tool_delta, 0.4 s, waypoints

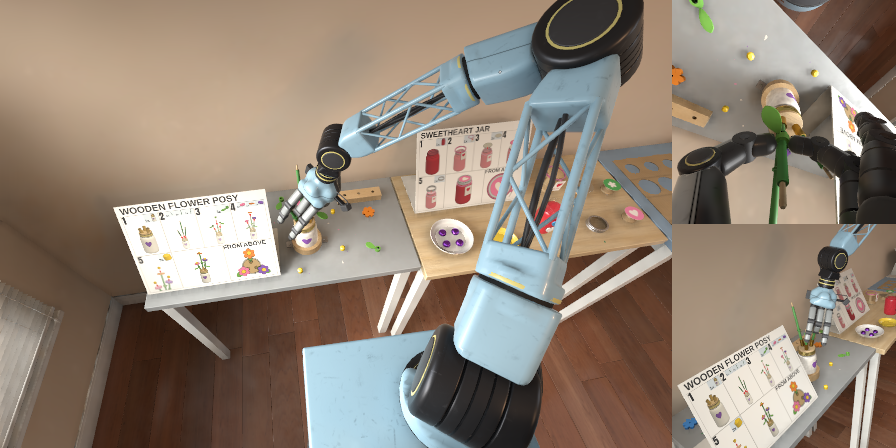R -70 778 597, -25 96 8, -72 -13 -68, 13, tips 0 -21 157, 30 100 175, 0 15 159, -30 95 176. Base. Camera 980, 0 82 58, 100 0 0

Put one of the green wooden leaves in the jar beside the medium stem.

R501499508500500500487t500503498i500500500m500493497r500500500
